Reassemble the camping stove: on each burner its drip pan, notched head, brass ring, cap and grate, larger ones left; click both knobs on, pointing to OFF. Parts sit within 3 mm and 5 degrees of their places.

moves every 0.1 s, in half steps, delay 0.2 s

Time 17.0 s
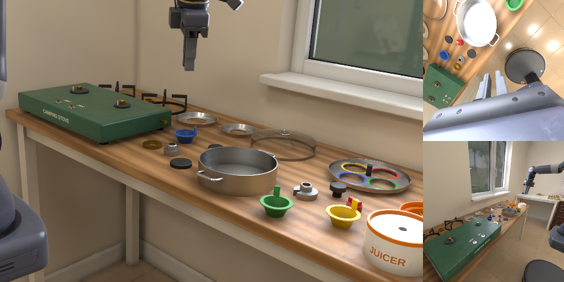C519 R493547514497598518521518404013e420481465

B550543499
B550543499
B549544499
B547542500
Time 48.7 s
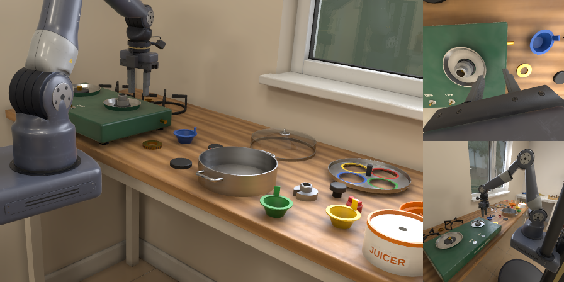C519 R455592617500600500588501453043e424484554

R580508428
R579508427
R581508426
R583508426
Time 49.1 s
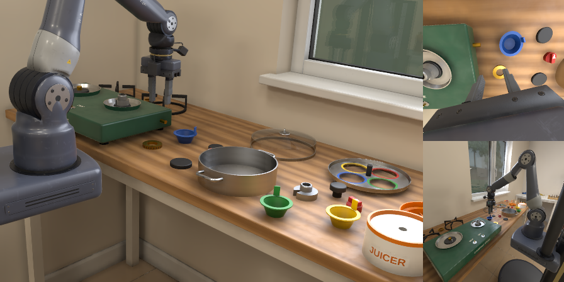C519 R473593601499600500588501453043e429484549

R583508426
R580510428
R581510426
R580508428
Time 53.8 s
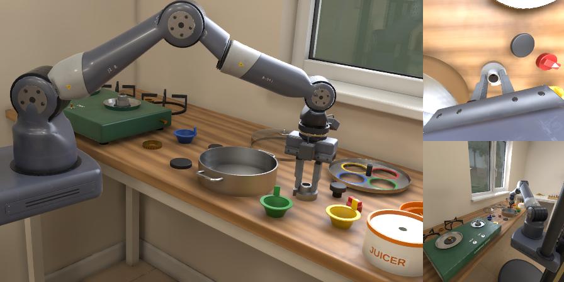C519 R565619518500600500588500453028e487525522

hold
R498482499
R497460503
R484432513500498500500
R469414526500496500500
R450418542500496500500
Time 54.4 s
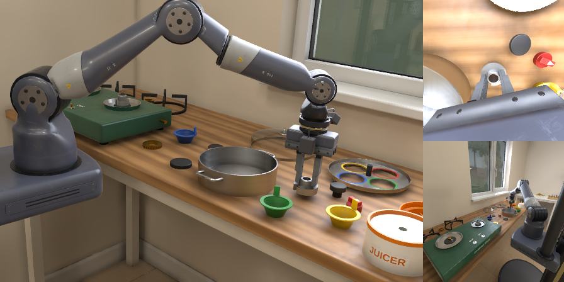C519 R564613518500600500589500454028e486523522

R435436557500494500500
R426454568500494500500
R423468570500494500500
R420478572500492500500
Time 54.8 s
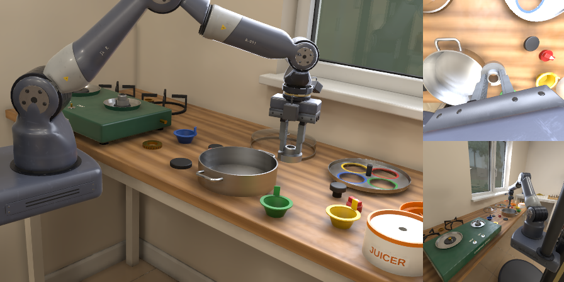C519 R551597531500600500590500457028e472505528

R417484574500492500500
R416488575501492503500
R419492574501494503500
R420494572500494500500
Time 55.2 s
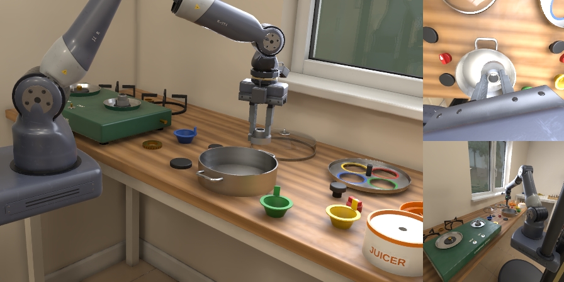C519 R533593547500600500593500463028e459494535

R417492574500492500500
R419492574502492501500
R420494572502492501500
R420494572500492500500
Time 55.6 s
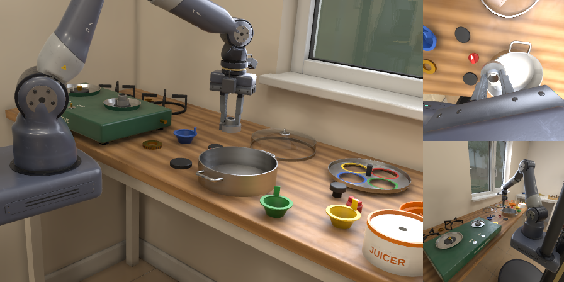C519 R515592564500600500595500468028e447488540

R419492574500494500500
R419492574501494503500
R420492572501492503500
R419492574502492501500
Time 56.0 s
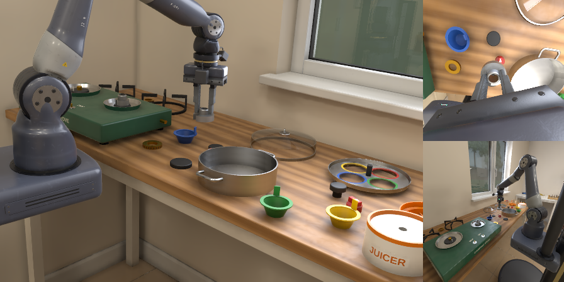C519 R497591580500600499596500473028e437485543

R419494574502492501500
R421494573500494500500
R421494573500494500500
R419492574502492501500
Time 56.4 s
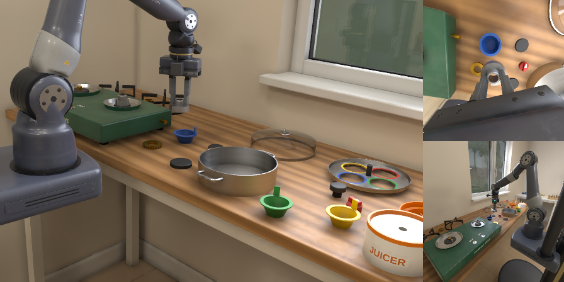C519 R479589597500600499598499479028e429484547

R419492574502492501500
R419492574502492501500
R421494575501492503500
R421494573499494502500
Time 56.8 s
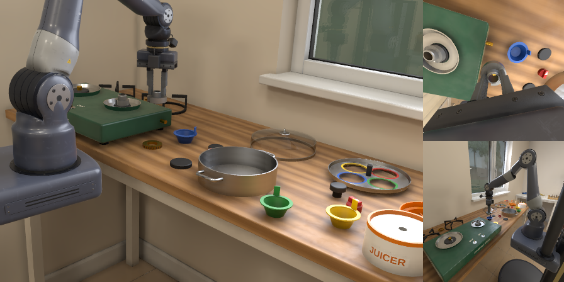C519 R461588614501600500599499484028e424484552

R421492575500494500500
R421492573502492501500
R421492573502492501500
R421494573502492501500
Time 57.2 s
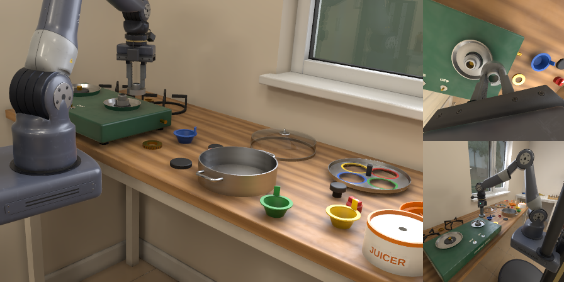C519 R443587630500600499599500490028e420486561

R419494574502492501500
R420492572499494502500
R421492573499494502500
R421494573502492501500
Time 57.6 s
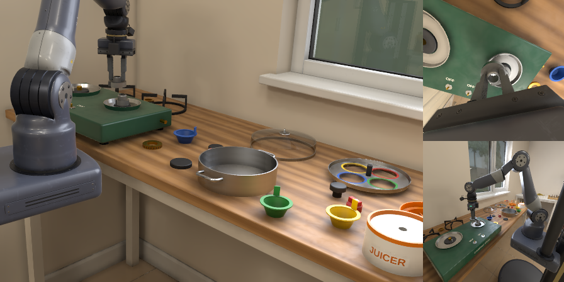C519 R426586647500600499600500495028e414491571

R420494572502492501500
R420496571502494501500
R422498571502494501500
R426504567502492501500
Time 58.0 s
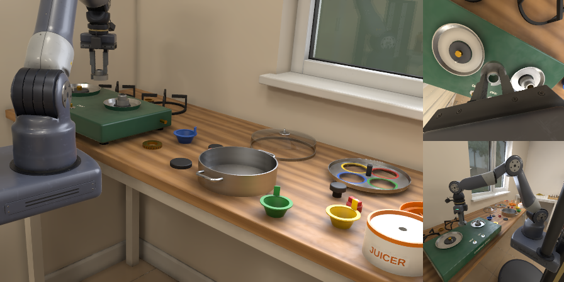C519 R408585664500600499600500501028e408499583

R437510558500494500500
R455512540500496500500
R476514520
R491508507
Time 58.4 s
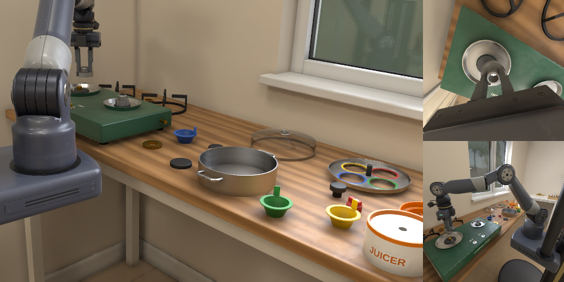C519 R394587676500600499600500505028e401510594

hold
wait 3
R502498496
R504498495
R504498495
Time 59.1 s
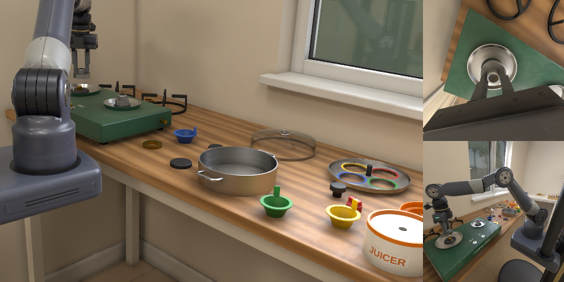C519 R393589678500600500600500505028e401511595

hold
hold
R497502492
R492510488
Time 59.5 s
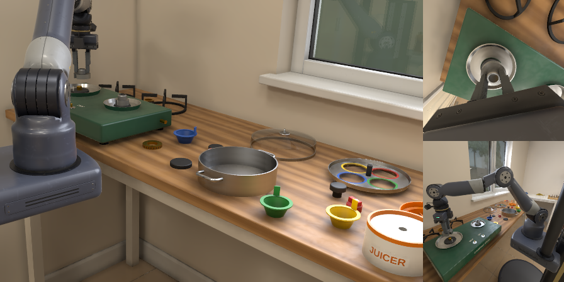C519 R393589677500600500600500505028e401511595

R490518487
R491526490
R495526491
R498520495
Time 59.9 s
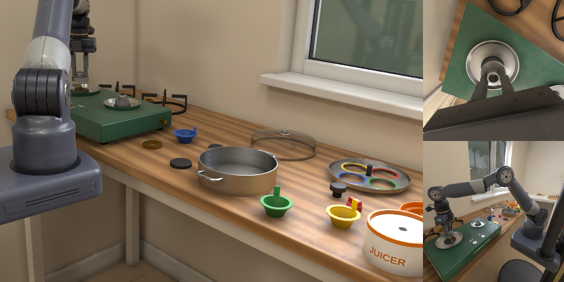C519 R391593675500600500600500505028e400510594

R500516496
R501516498
R501514498
R501510498
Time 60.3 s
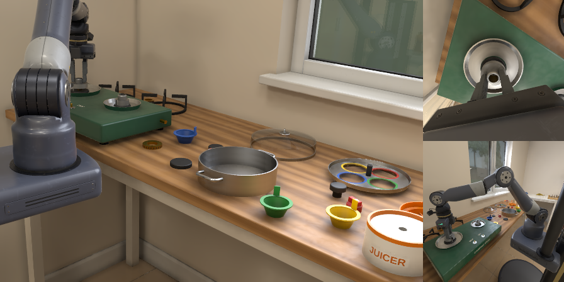C519 R391598675500600500600500505028e400511595

R501504498
hold
hold
R501500498500500500515
hold
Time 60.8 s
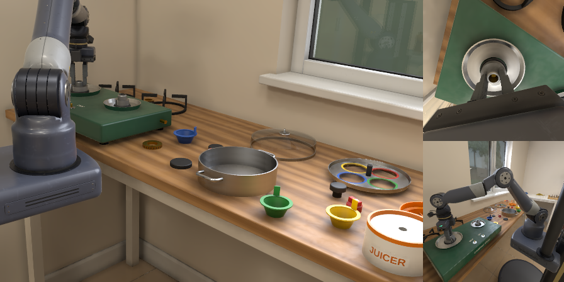C519 R391599675500600500600500505028e400512595

hold
hold
R499488497
R499474497
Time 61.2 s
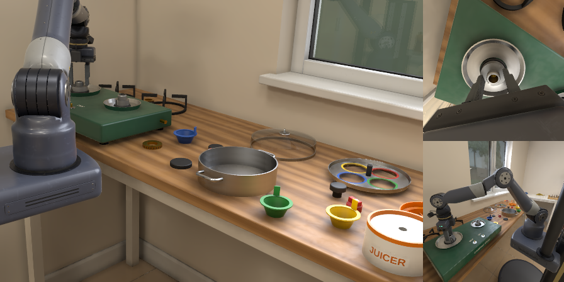C519 R391599675500600499600500505043e400512596

R509462489500500500528
R525454471
R543458451
R557474433
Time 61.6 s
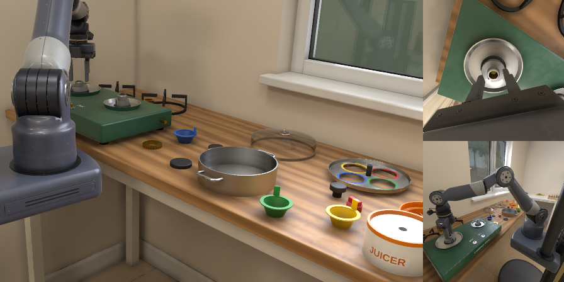C519 R392594673500600499600500505049e401507592

R567488424
R568496422
R570500421
R570504421
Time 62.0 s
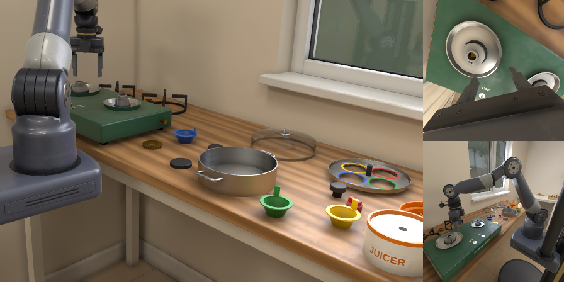C519 R405589659500600500600500505071e407496579

R570506421
R568506422
R568506422
R568506420
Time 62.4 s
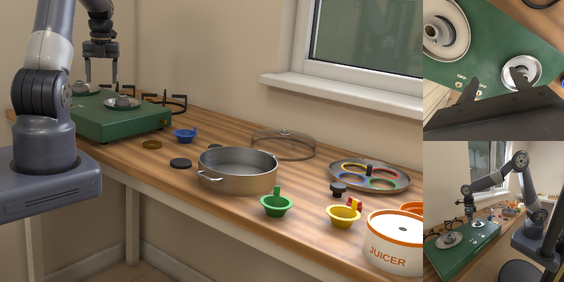C519 R419590644500600500600500505071e412490570

R570506421
R571506419500500500500
R568508420
R568512422
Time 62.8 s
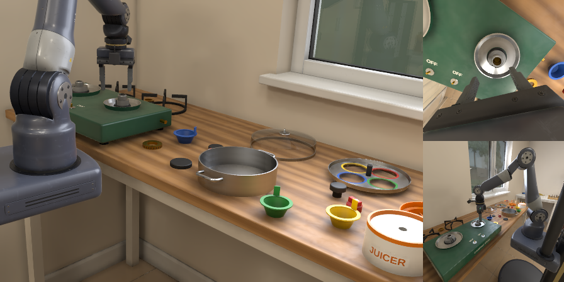C519 R436592625500600500600500506071e417484556

R569516423
R569520425
R566532426
R562544431
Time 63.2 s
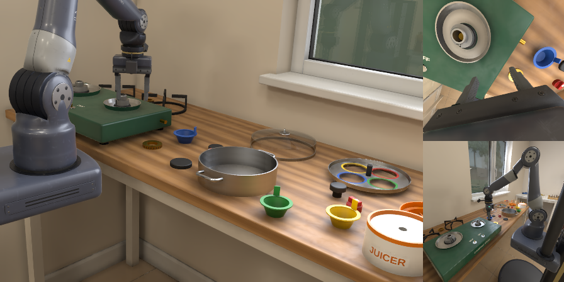C519 R451595608499600500600501506071e421482549

R553556442
R537564459
R520560478
R508544490
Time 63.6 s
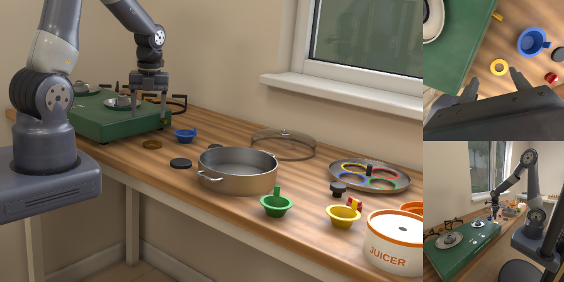C519 R463605594499600500600501506071e429484551

R502522496
hold
hold
R500500500
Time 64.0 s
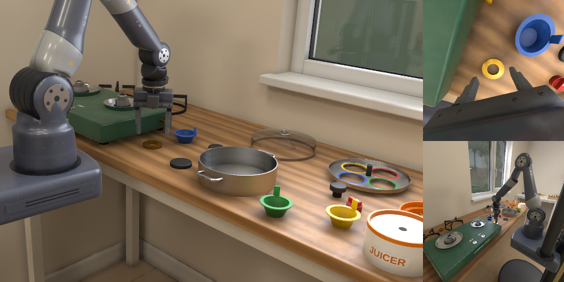C519 R465614592500600500600500506071e432486554

hold
R500504500
R498514499
R498524499
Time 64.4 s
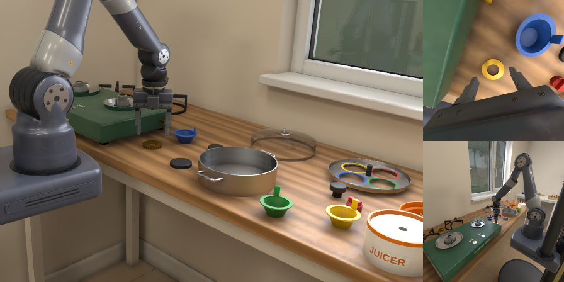C519 R465614592500600500600500506071e433487554

R500532500
R500532500
R501526498
R501514498
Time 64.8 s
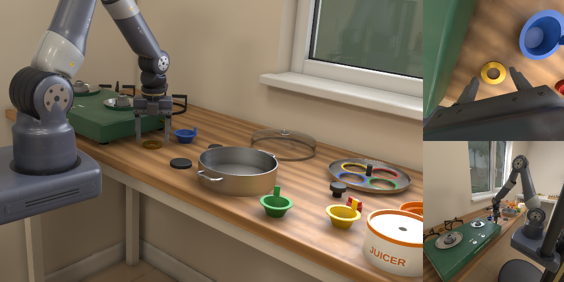C519 R465621592500600500600500506071e436490559

hold
hold
R499500497503500499474
hold
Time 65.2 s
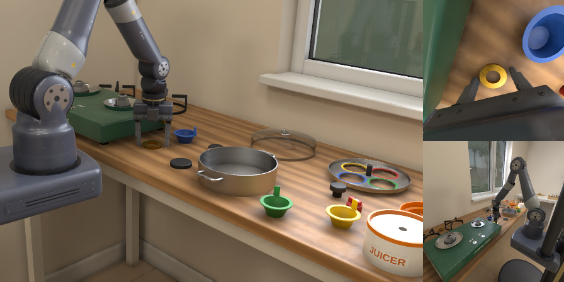C519 R465623592500600500600500506071e437490560

R500498500500500500500
R500498500
hold
hold
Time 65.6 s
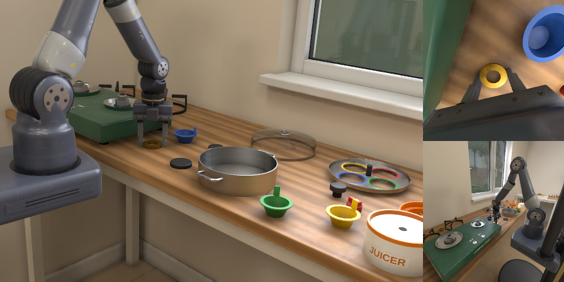C519 R465623592500600500600500506056e437490560

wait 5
R500500500
hold
hold
R498482499
R497462501
R492436508
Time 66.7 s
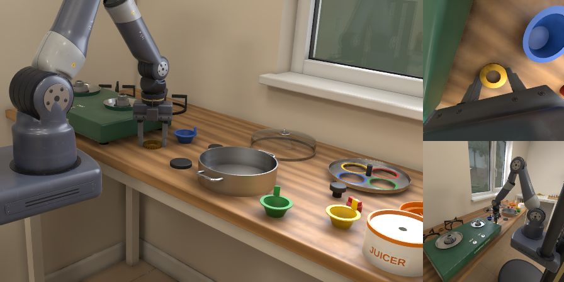C519 R465621593500600500600500506056e436490559

R484416517
R469412532
R456420549
R446436562
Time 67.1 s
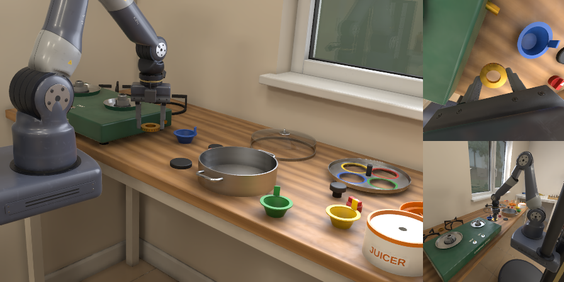C519 R462607596500600500600500505056e429485553

R441452568
R436462575
R435470577
R435476577
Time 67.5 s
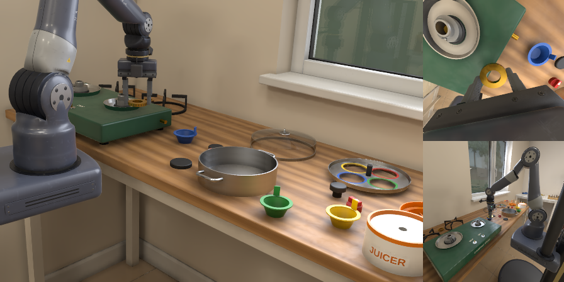C519 R448593612501600500600499506056e420483551

R435480577
R437484573
R445486564
R462494543
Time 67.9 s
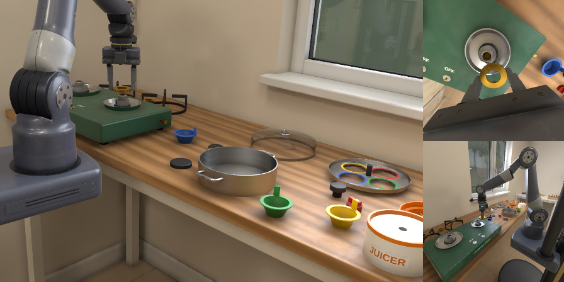C519 R433589629500600500600500506056e416485559

R479502524
R492502510
hold
hold
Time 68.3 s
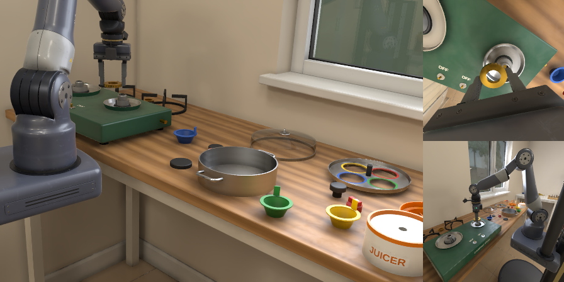C519 R428589636500600500600500506056e415487564

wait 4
R502498496
hold
hold
hold
B500503500
B499513500
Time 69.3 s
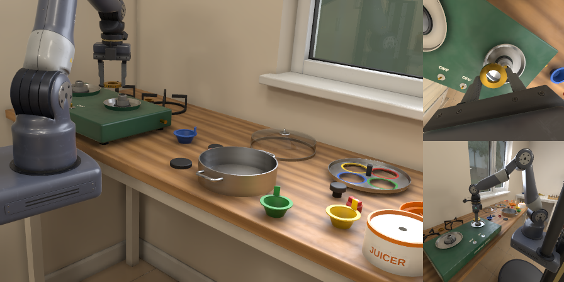C519 R428589636500600500600500506056e415487564

R500498500 B498527500
B497540500
B497550500
B496556500
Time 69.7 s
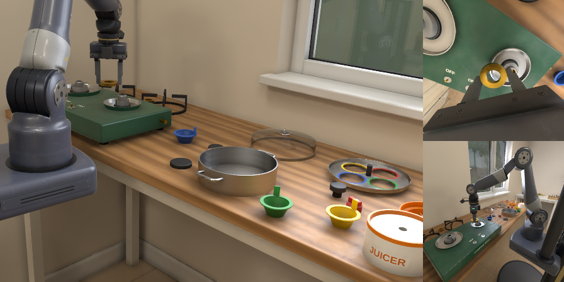C519 R420589643500600500600500506056e407487571

B496559500
B496559500
B496554500
B497546499
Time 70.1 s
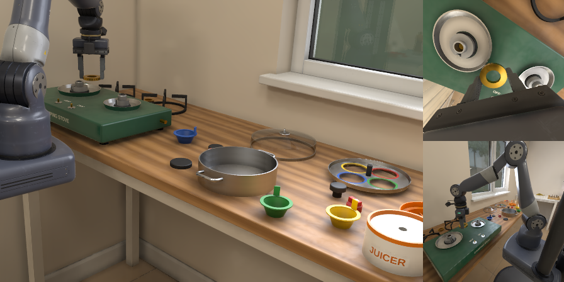C519 R401589661500600500600500506056e389487589

B498536499
B499522500
B499509500
hold
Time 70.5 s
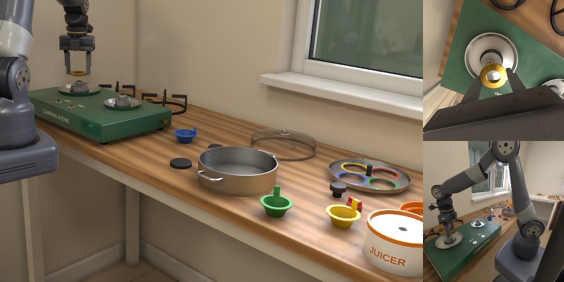C519 R390589673500600500600500505056e377487600

hold
hold
hold
hold
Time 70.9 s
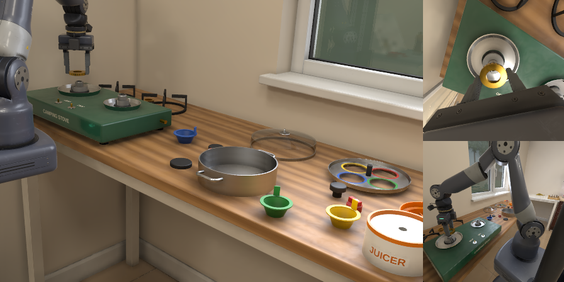C519 R390589672500600500600500505056e377487600

hold
R502504501
R504512506
R505520509
R503524508
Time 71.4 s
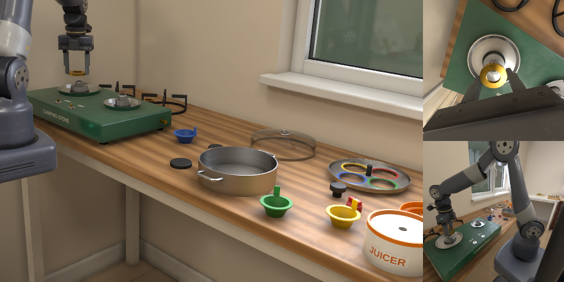C519 R390590673500600500600500505056e377488602

R503522503
R503518499
R502516496
R499516497
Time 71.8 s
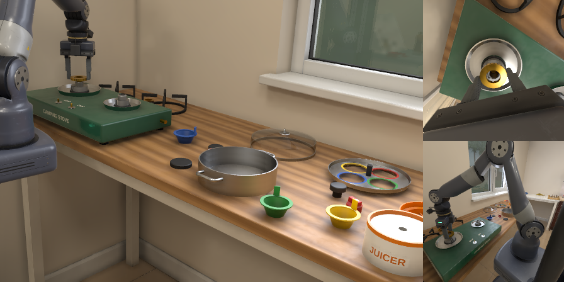C519 R391595675500600500600500505056e378490605

R499514497
R501510498
hold
hold
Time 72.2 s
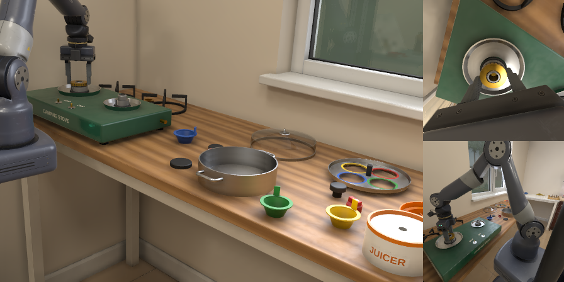C519 R391599675500600500600500505056e378491607

hold
R501500498500500500515
hold
hold
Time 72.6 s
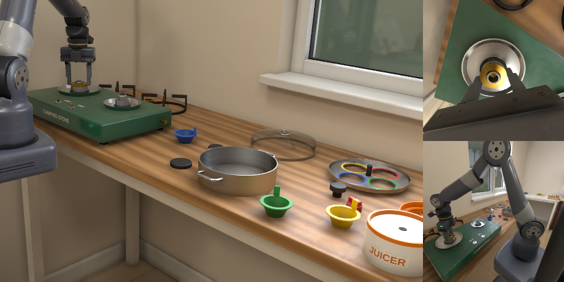C519 R391599675500600500600500505060e378491607

hold
R501488498
R501472498
R514460508502496501487
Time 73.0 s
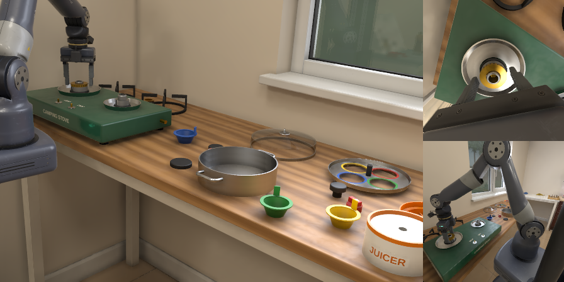C519 R391599675500600500600500505071e378490607

R535456526506490500500
R558464544508486501500
R574484557510480502500
R583500565513478501500
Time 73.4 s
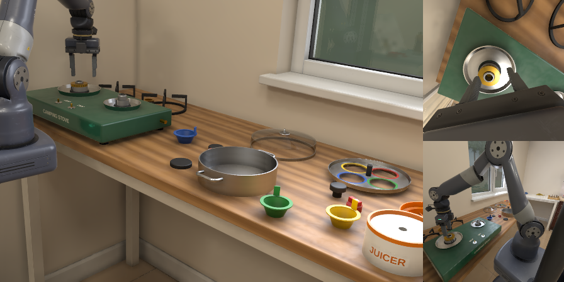C519 R398590680499600504599500512058e380490606

R584510564514478502500
R584516564514478504500
R583520565514478504500
R581522565514478504500
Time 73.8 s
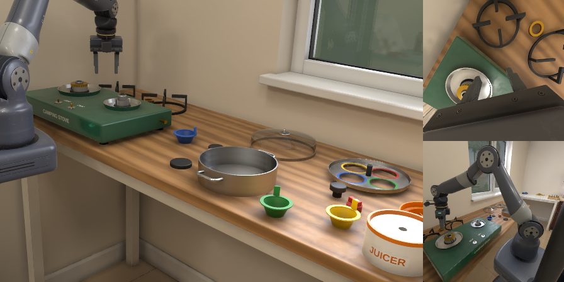C519 R416592695496599512596501529058e391499616

R582526563514478504500
R580532562511478505500
R578538561511480505500
R566548554511482505500
